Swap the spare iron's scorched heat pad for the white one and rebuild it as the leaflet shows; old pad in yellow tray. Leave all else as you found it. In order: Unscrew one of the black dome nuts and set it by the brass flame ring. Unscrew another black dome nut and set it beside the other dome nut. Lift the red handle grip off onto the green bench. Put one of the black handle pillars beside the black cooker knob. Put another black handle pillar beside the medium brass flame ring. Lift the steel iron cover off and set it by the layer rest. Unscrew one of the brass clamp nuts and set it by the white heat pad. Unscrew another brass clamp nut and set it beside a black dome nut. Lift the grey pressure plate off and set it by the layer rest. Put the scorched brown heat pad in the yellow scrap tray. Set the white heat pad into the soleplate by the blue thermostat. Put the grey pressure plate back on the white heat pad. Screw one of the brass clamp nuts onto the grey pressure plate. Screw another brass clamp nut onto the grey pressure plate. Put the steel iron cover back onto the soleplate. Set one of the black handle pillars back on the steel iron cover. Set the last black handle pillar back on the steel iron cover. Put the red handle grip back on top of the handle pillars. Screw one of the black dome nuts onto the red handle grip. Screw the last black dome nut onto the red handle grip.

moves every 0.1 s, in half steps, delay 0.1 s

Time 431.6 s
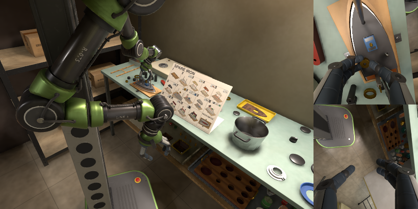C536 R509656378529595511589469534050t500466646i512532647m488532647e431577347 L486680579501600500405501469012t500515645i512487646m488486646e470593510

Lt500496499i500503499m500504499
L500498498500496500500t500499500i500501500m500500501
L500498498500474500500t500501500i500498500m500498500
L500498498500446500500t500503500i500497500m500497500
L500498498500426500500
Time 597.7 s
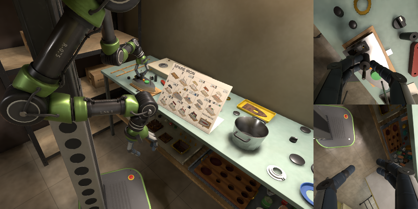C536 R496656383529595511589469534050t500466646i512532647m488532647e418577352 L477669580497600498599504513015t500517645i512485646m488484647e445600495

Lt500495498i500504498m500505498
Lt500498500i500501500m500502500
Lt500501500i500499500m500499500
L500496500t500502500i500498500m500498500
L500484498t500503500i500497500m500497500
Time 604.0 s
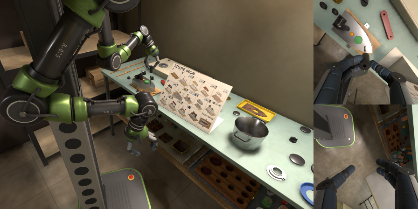C536 R496656383529595511589469534050t500466646i512532647m488532647e418577352 L496642556500600500599500486014t500516645i512485646m488485646e442601482

hold
hold
hold
L500500498
hold
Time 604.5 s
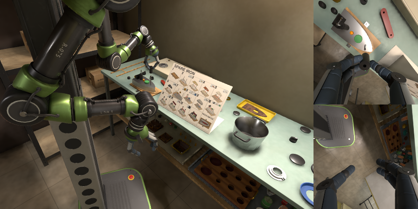C536 R496656383529595511589469534050t500466646i512532647m488532647e418577352 L497642556500600500599500486014t500516645i512485646m488485646e442601482

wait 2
L500510508
L499522518500500502500
L499526520
L499522516
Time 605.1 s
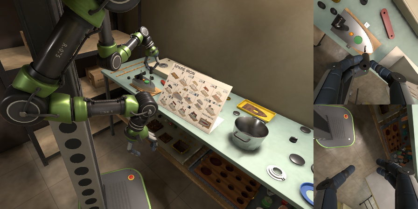C536 R496656383529595511589469534050t500466646i512532647m488532647e418577352 L497645558500600499599500486014t500516645i512485646m488485646e443601484

L500516508
L500510504
L500508500500500500500
L500506498
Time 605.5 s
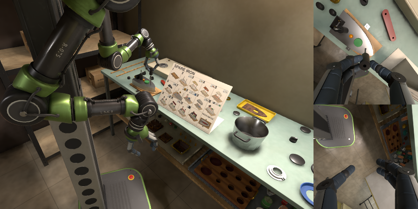C536 R496656383529595511589469534050t500466646i512532647m488532647e418577352 L497647560499600499599501486014t500516645i512485646m488485646e444601485

L500508498
L500508500
L498506500
hold
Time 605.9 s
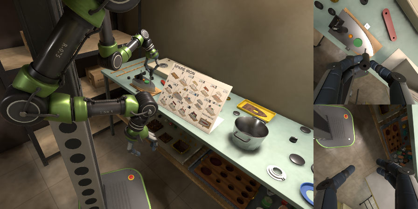C536 R496656383529595511589469534050t500466646i512532647m488532647e418577352 L497649560499600499599501486014t500516645i512485646m488485646e444601485

hold
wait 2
L500512498
L500526498
L500542498
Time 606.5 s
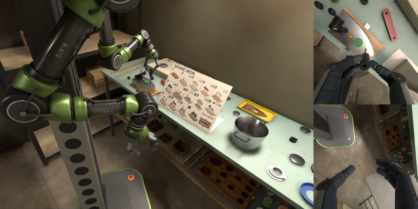C536 R496656383529595511589469534050t500466646i512532647m488532647e418577352 L496650560499600499599501486014t500516645i512485646m488485646e443601485

L500548500
L500550498
L500550500
L500548498
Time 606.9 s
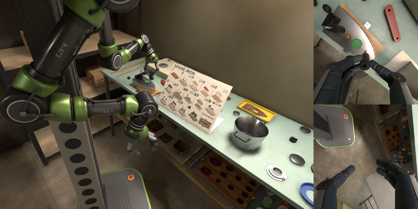C536 R496656383529595511589469534050t500466646i512532647m488532647e418577352 L497658560499600499599501486014t500516645i512485646m488485646e443601484

L498546498
L500536498
L500528500
L500520500
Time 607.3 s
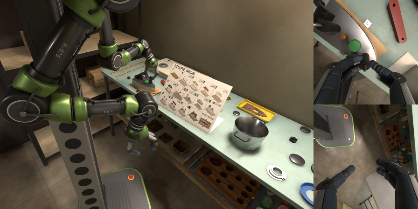C536 R496656383529595511589469534050t500466646i512532647m488532647e418577352 L497666560499600499599501486014t500516645i512485646m488485646e444601485

L498516500
L498510500
hold
hold
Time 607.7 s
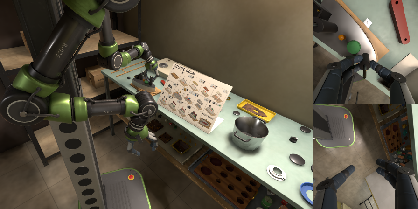C536 R496656383529595511589469534050t500466646i512532647m488532647e418577352 L496669560499600499599501486014t500516645i512485646m488485646e444601485

L500500498
hold
hold
hold
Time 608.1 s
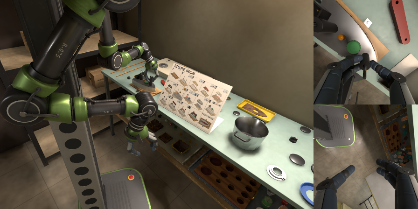C536 R496656383529595511589469534050t500466646i512532647m488532647e418577352 L497669560499600499599501486014t500516645i512485646m488485646e444601485

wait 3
Lt500497499i500503500m500504499
Lt500501500i500501500m500501500
Lt500502500i500498500m500498500
L500498498t500503500i500497500m500497500
L500482500t500503500i500495500m500495500
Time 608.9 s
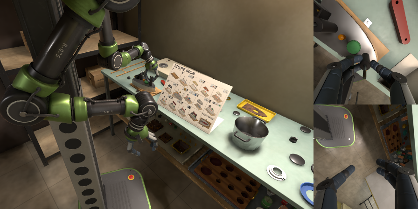C536 R496656383529595511589469534050t500466646i512532647m488532647e418577352 L497669560499600499599501486017t500518645i512484646m488485647e444601485

L500460500t500507500i500491500m500490500
L504428504500498500500i500493500m500492500
L510404507500494500500t500504500i500497500m500496500
L521400515500488500500t500507500i500494500m500494500
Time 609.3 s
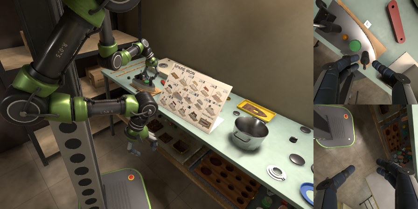C536 R496656383529595511589469534050t500466646i512532647m488532647e418577352 L497661560499600499599501486031t500524645i512476646m488476647e443601485

L533416524500482500500
L548454537500474500500
L560494547500468500500
L569538556500462500500
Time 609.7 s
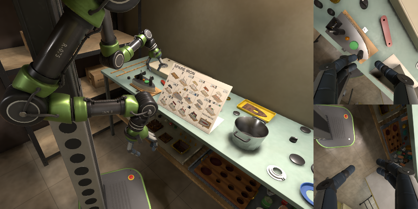C536 R496656383529595511589469534050t500466646i512532647m488532647e418577352 L504649566499600499600501501042t500530645i512471646m488471647e447600490

L573570558502460500500
L571592554502460498500
L566602549502464498500
L560604545502468498500
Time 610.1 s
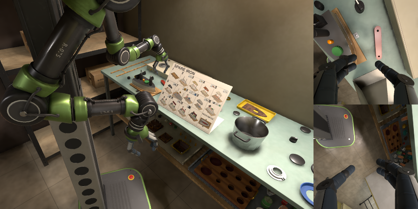C536 R496656384529595511589469534050t500466646i512532647m488532647e418577352 L517663576500600499597501524042t500530645i512471646m488471647e454598500

L552598541502472498500
L538578530502478498500
L525556519502484498500
L512530509
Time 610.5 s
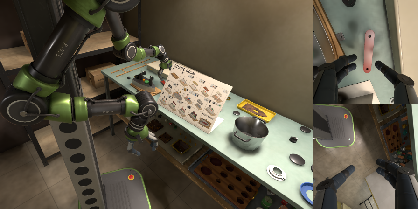C536 R496656384529595511589469534050t500466646i512532647m488532647e418577352 L525677582500600499592500538042t500530645i512471646m488471647e461595508

L504512502502496500500
hold
hold
hold
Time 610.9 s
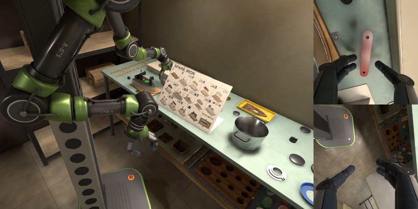C536 R496656384529595511589469534050t500466646i512532647m488532647e418577352 L526679582500600500592500540042t500530645i512471646m488471647e462594509

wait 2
L498514498
L498528498
L498542498
L500548498t500496500i500504500m500504500
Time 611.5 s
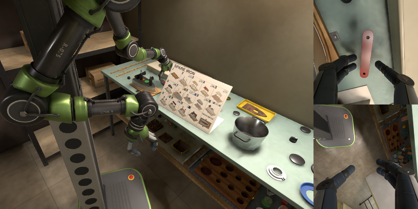C536 R496656384529595511589469534050t500466646i512532647m488532647e418577352 L525682582500600500592500540042t500530645i512471646m488471647e463593511

L500544500i500505500m500505500
L500534498t500496500m500505500
L498518500t500496500i500505500m500505500
L498508498t500496500i500505500m500505500
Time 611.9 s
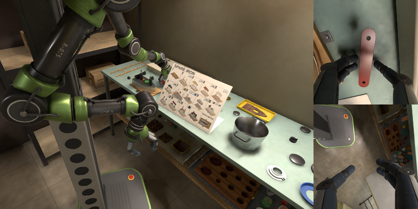C536 R496656384529595511589469534050t500466646i512532647m488532647e418577352 L526689582500600500592500540035t500527645i512475646m488475647e465592514

Lt500496500i500505500m500505500
Lt500496500i500505500m500505500
Lt500496500i500505500m500505500
Lt500499500i500501500m500501500
